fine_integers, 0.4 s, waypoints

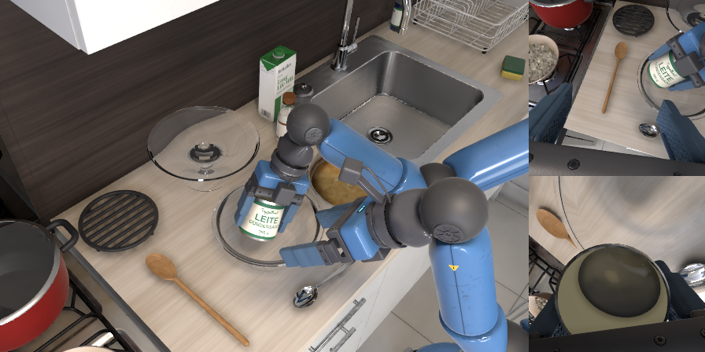R 712 -144 157, 34 21 -92, -92 -11 -37, 78. L 647 22 324, 65 -34 -68, -58 -79 -17, 94. Camera 740 458 896, -4 -70 -71, -100 2 3
71167,-14388,15748,-20797,17893,-1785,7829,64688,2174,32365,26188,-9634,12121,9400

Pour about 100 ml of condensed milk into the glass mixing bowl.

71313,-14257,15840,-20060,17459,-1367,6400,64663,2223,32377,26186,-9632,12124,9400
